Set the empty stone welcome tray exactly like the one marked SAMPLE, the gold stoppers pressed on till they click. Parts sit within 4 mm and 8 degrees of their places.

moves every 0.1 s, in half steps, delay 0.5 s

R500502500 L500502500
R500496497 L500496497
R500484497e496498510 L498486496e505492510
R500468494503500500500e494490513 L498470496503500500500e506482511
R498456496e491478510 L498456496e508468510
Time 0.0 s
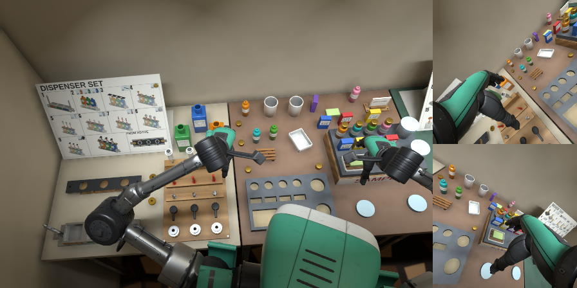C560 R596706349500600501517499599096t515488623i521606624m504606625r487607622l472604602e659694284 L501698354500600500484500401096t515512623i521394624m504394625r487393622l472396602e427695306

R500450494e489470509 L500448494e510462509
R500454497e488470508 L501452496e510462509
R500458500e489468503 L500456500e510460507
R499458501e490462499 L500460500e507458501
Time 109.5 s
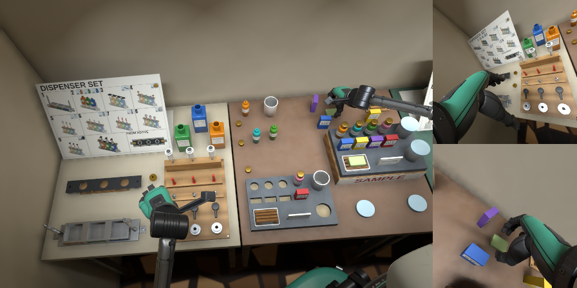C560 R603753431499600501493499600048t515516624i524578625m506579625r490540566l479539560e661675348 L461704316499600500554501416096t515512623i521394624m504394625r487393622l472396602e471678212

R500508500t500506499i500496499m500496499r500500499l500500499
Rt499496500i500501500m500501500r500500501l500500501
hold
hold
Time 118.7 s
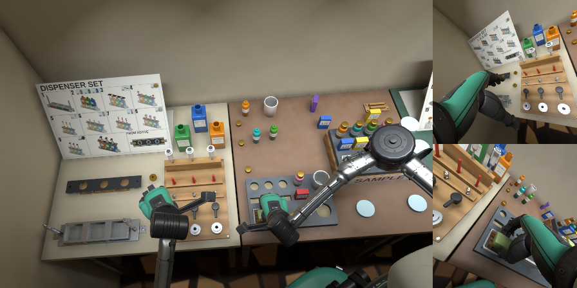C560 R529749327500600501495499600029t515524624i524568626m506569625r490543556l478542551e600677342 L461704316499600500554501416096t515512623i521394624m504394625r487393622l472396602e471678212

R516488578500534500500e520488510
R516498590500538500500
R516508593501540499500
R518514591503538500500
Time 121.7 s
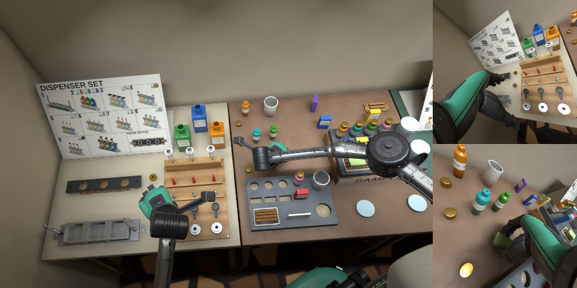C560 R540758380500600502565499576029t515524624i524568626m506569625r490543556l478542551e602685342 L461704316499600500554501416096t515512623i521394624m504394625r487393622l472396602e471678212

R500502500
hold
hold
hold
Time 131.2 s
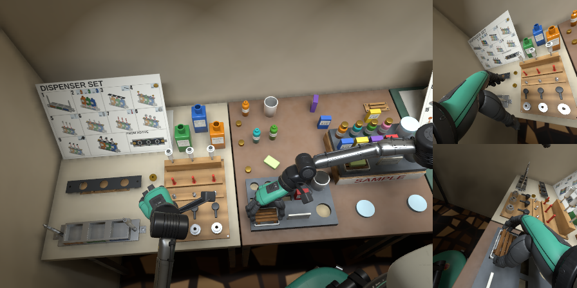C560 R530752325498592460400497496069t515505624i524589625m506589625r490540566l478539559e636690350 L461704316499600500554501416096t515512623i521394624m504394625r487393622l472396602e471678212

Rl500500498
Rt500514500i499491500r500500497l500500498
hold
Rt500513500i499492500m500495500r500501497l500501498
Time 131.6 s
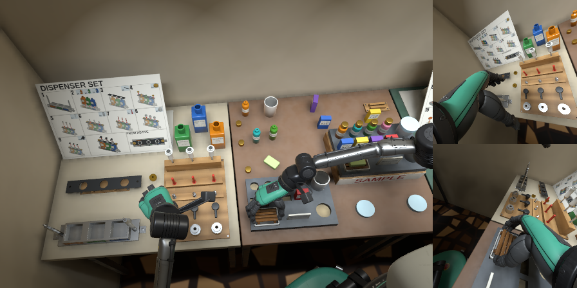C560 R530752325498592461400497496066t515506624i523588625m506588625r490540563l479539557e636690350 L461704316499600500554501416096t515512623i521394624m504394625r487393622l472396602e471678212

Rl500501498
R500498500t501514500
R500494500t501515500m499494500r499501499l500501499
R500490500l500501499e500484503
R501488499503502500500r500501499
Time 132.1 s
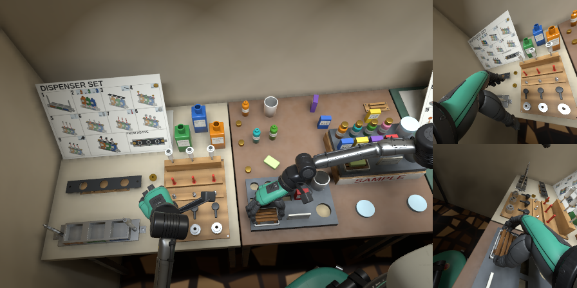C560 R530752325498592460400497496066t515506624i524587625m507587625r490540559l479540554e636690350 L461704316499600500554501416096t515512623i521394624m504394625r487393622l472396602e471678212

R501488499507502501500m500494499r500501499
R501492496514500499500
R500496494524498500500
R500498492533498500500
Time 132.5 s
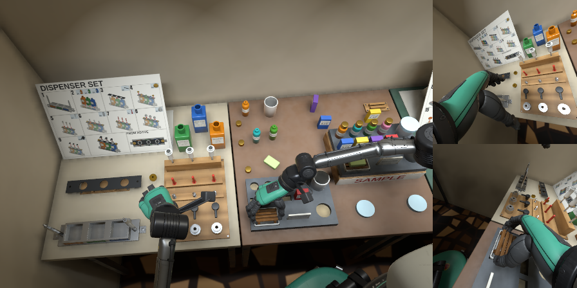C560 R530751325498592460400497496066t515506624i524587625m506587625r490541557l478541552e636689350 L461704316499600500554501416096t515512623i521394624m504394625r487393622l472396602e471678212

R501500490538500499500
R501498490541500499500
R501500490538500499500
R500500492533500500500
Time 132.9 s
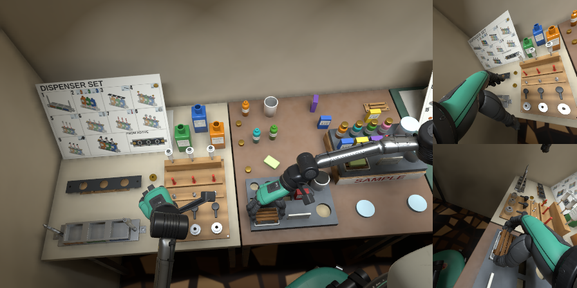C560 R530749325498594465400497497066t515506624i524587625m506587625r490542556l478542551e636686351 L461704316499600500554501416096t515512623i521394624m504394625r487393622l472396602e471678212

R500500494527500500500
R500500497518500500500
hold
hold
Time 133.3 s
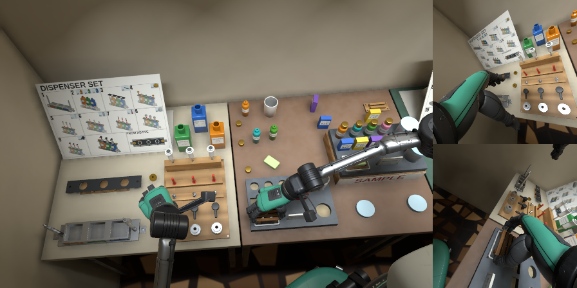C560 R530748324499599489400498496066t515506624i524587625m506587625r490542556l478542551e633679352 L461704316499600500554501416096t515512623i521394624m504394625r487393622l472396602e471678212

hold
R500504497499498501500
R500504497500498503500e501492501
R500506497502498504500
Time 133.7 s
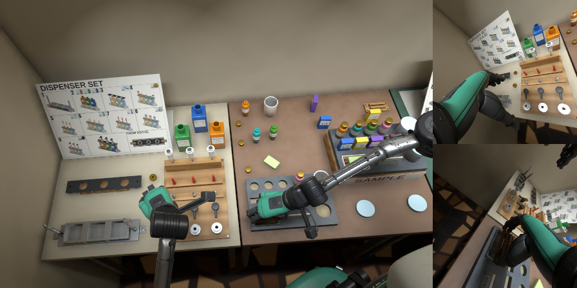C560 R530748324499600508400499495066t515506624i524587625m506587625r490542556l478542551e631678352 L460704316499600500554501416096t515512623i521394624m504394625r487393622l472396602e471678212

R499508499
R500510500
R500512500
R500512500
R500512500
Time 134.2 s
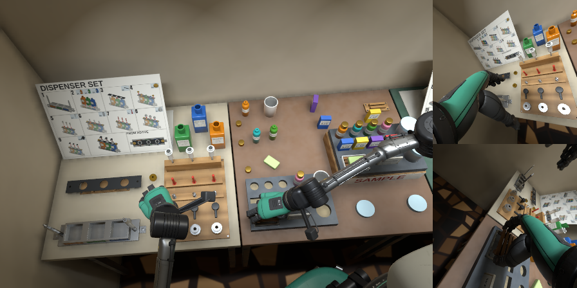C560 R530748324498600508400498495066t515506624i524587625m506587625r490542556l478542551e631678352 L461704316499600500554501416096t515512623i521394624m504394625r487393622l472396602e471678212

R500512500
R500512500
R500512500
R501512499
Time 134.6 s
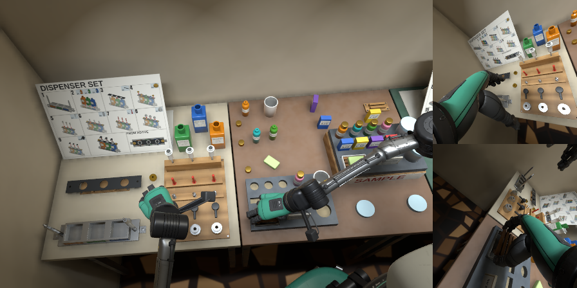C560 R530750324497600509400497494066t515506624i524587625m506587625r490542556l478542551e631678352 L461704316499600500554501416096t515512623i521394624m504394625r487393622l472396602e471678212

R501512499
R500502500
hold
R500502500
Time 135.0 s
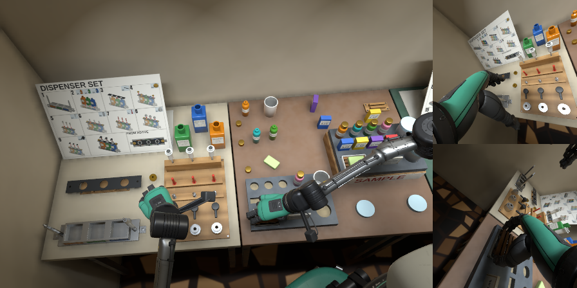C560 R530752324497600509400497494066t515506624i524587625m506587625r490542556l478542551e630680352 L461704316499600500554501416096t515512623i521394624m504394625r487393622l472396602e471678212

hold
hold
hold
Rt501509500i500495500m500496500
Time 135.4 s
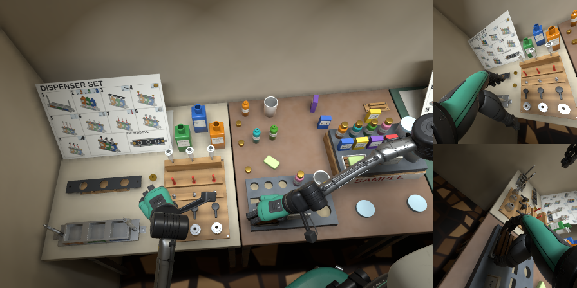C560 R530752324497600509400498494066t514506624i524587625m506587625r490542556l478542551e630680351 L461704316499600500554501416096t515512623i521394624m504394625r487393622l472396602e471678212

Rt500501500i500499500m500499500
Rt500499500i500501500m500501500
Rt500499500i500502500m500502500
Rt500498500i500502500m500502500
Rt500497500i500503500m500503500
